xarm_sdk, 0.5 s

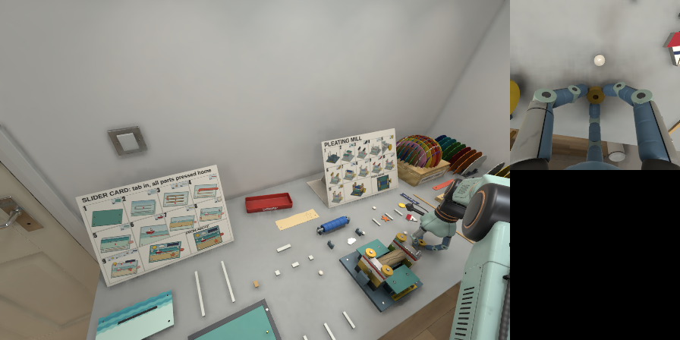R 415 -463 15, 0 -1 -100, 3 -100 1, 28, tips 0 -21 145, 18 12 145, -20 11 145. Base. Camera 62 201 668, 79 -8 -60, -10 -100 0
arm.set_servo_cartesian([415.2, -462.5, 15.3, 179.6, -0.2, 1.9])
arm.set_gripper_position(165)
arm.move_thumb(0.0, -21.2, 144.6)
arm.move_index(18.3, 11.9, 145.3)
arm.move_middle(-19.6, 10.6, 145.3)
base.move(0.0, 0.0, 0.0)

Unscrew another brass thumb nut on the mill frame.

arm.set_servo_cartesian([415.1, -463.3, 34.3, 179.6, -0.2, 1.9])
arm.set_gripper_position(236)
arm.move_thumb(0.0, -27.1, 146.2)
arm.move_index(23.6, 14.0, 146.3)
arm.move_middle(-23.5, 13.5, 146.4)
base.move(-0.1, 0.1, 0.0)
